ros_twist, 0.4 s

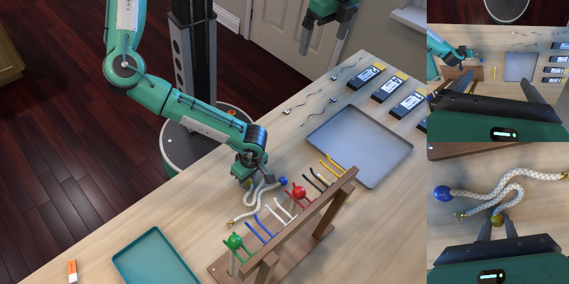R 622 -215 857, 0 0 -100, 19 -98 0, 28. L 583 -5 1275, 0 0 -100, 0 100 0, 110. Camera 1029 -574 1764, -52 31 -80, 51 86 -1

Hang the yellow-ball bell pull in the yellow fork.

right_twist: {linear: {x: 0.007, y: 0.006, z: 0.189}, angular: {x: 0.00, y: 0.00, z: -0.01}}
right_gripper: {position: 0.018}
left_twist: {linear: {x: 0.000, y: 0.000, z: 0.000}, angular: {x: 0.00, y: 0.00, z: 0.00}}
left_gripper: {position: 0.110}
